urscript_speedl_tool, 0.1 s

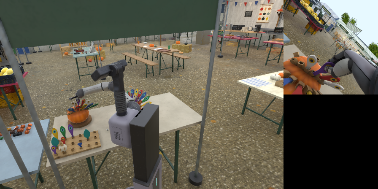R -630 683 1361, -27 93 26, -41 -35 84, 0, tips 13 32 103, 17 45 105, 5 42 105, -9 37 47. Base. Camera 936, -2 43 90, 100 5 0

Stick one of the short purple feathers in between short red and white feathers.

speedl(in_tool([-0.007, -0.006, 0.002, 0.00, 0.00, 0.00]), a=5)
rq_move(254)
set_thumb([-0.008, -0.012, 0.008])
set_index([-0.012, -0.023, -0.017])
set_middle([0.000, 0.000, 0.000])
set_ring([0.000, 0.000, 0.000])
set_base([0.000, 0.000, 0.00])
